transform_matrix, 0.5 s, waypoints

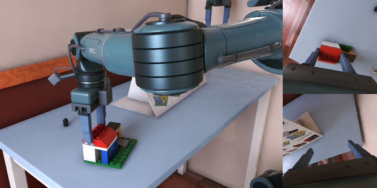R 539 -238 246, -1 1 -100, 0 -100 -1, 110. L 345 488 75, -1 0 -100, 54 -84 0, 62. Base. Camera -191 785 414, 71 -59 -37, -64 -77 0
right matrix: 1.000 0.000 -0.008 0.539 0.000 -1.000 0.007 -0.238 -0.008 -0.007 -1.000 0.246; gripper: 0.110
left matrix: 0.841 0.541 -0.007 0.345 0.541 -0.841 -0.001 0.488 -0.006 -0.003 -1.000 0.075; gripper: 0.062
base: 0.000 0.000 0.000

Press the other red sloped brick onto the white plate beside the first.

left matrix: 0.841 0.541 -0.007 0.344 0.541 -0.841 -0.001 0.488 -0.006 -0.003 -1.000 0.060; gripper: 0.053
